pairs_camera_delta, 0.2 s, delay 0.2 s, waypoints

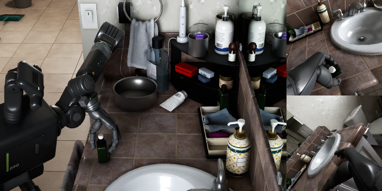R -298 321 1340, 81 -18 56, 56 51 -65, 96, tips 15 -12 123, 21 106 124, 4 106 125, -13 107 122, -28 104 102. L -140 176 1575, -19 96 21, -98 -17 -11, 44, tips 15 -18 125, 21 -75 125, 4 -77 125, -12 -77 122, -27 -80 110. Camera 1002, -3 -86 -51

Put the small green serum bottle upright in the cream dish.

R: position x=+0 y=+1 z=+0 rotation rx=-0.6 ry=+0.4 rz=-0.6 | L: position x=+1 y=-1 z=+0 rotation rx=-0.2 ry=+0.0 rz=-0.3 grip=-6 thumb thumb_x=+0 thumb_y=-4 thumb_z=+0 index index_x=+0 index_y=+4 index_z=+0 middle middle_x=+0 middle_y=+4 middle_z=+0 ring ring_x=+0 ring_y=+5 ring_z=+0 little little_x=+0 little_y=+3 little_z=+0
